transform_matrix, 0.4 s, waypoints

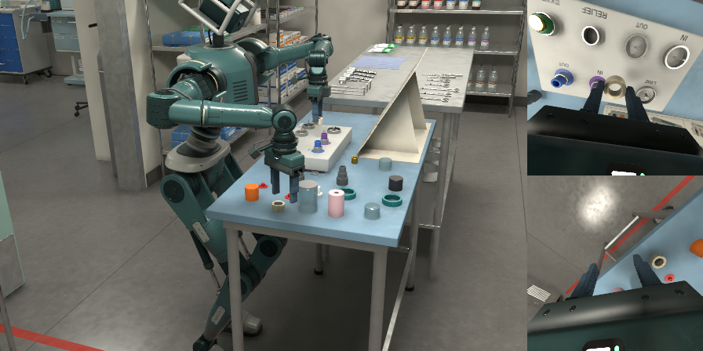R 412 -418 107, 0 0 -100, -87 50 0, 63. L 318 181 139, 1 -1 -100, -2 100 -1, 38. Base. Camera 888 -1694 728, -36 85 -38, 93 38 -3
right matrix: -0.498 -0.867 -0.003 0.412 -0.867 0.498 0.004 -0.418 -0.002 0.004 -1.000 0.107; gripper: 0.063
left matrix: -1.000 -0.015 0.007 0.318 -0.015 1.000 -0.005 0.181 -0.007 -0.005 -1.000 0.139; gripper: 0.038
base: 0.000 0.000 0.000

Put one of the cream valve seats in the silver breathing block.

right matrix: -0.498 -0.867 -0.003 0.412 -0.867 0.498 0.003 -0.418 -0.002 0.004 -1.000 0.107
left matrix: -1.000 -0.005 -0.004 0.307 -0.005 1.000 -0.002 0.187 0.004 -0.002 -1.000 0.121; gripper: 0.034
